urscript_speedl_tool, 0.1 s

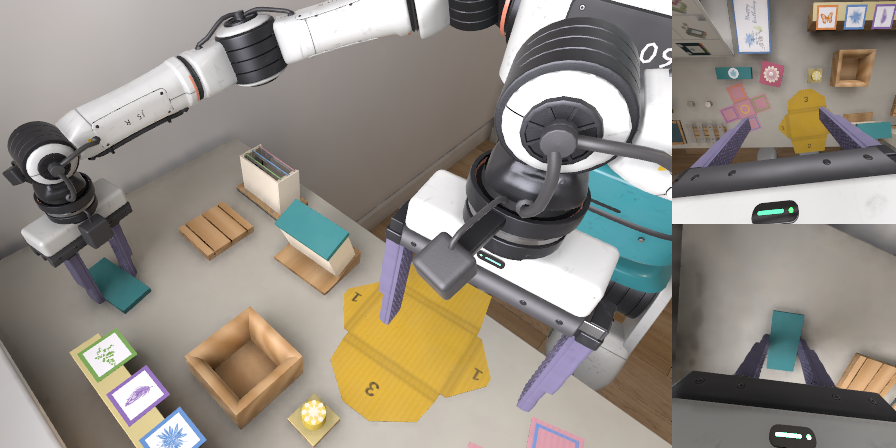R -341 624 448, 0 100 0, 55 0 84, 53. L 120 385 209, 0 100 0, -80 0 59, 128. Base. Camera 638, 2 73 68, 100 -3 0

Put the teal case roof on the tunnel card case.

speedl(in_tool([0.000, 0.000, -0.072, 0.00, 0.00, 0.00]), a=5) # right
rq_move(154) # right
speedl(in_tool([0.000, 0.000, 0.000, 0.00, 0.00, 0.00]), a=5) # left
rq_move(0) # left
set_base([0.000, 0.000, 0.00])
